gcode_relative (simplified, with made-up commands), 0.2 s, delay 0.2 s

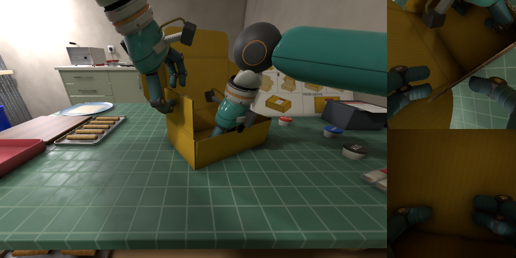R 524 -71 6, 26 13 -96, 70 -71 9, 47, tips 0 -32 129, 12 32 130, -12 32 131. L 525 39 140, 48 -30 -83, -82 17 -54, 43, tips 0 29 130, 12 -32 130, -12 -30 130. Base. Head 0 26. Camera 194 0 218, 90 0 -43, 0 -100 0

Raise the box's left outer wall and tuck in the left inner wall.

T1 G91 G1 X0.0 Y0.0 Z0.0 A0.0 B0.0 C0.0 S48.8
T2 G91 G1 X-13.1 Y15.2 Z-10.8 A1.6 B0.3 C-4.0 S48.1
T2 M100 (thumb) 0.0 2.3 -0.3
